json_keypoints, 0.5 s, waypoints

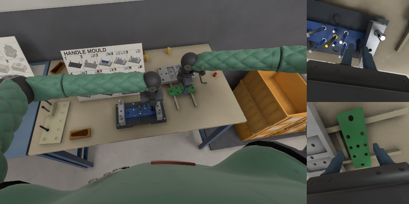R 633 -270 910, 1 0 -100, -100 -4 -1, 74. L 520 -66 936, -1 0 -100, 0 -100 0, 23. Base. Head -9 60. Camera 131 -14 1655, 49 -8 -87, -15 -99 0
{"right": {"points": [632.2, -270.4, 1029.5, 679.9, -268.3, 909.8, 586.0, -271.9, 909.2]}, "left": {"points": [520.2, -65.5, 1055.6, 519.5, -87.5, 935.7, 519.6, -44.1, 935.5]}, "base": [0.0, 0.0, 0.000], "head": [-0.154, 1.041]}

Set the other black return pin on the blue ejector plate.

{"right": {"points": [632.3, -270.2, 1029.5, 679.9, -268.1, 909.8, 586.0, -271.7, 909.3]}, "left": {"points": [519.6, -62.1, 1087.1, 519.0, -84.2, 967.1, 519.1, -40.7, 967.0]}, "head": [-0.153, 1.040]}
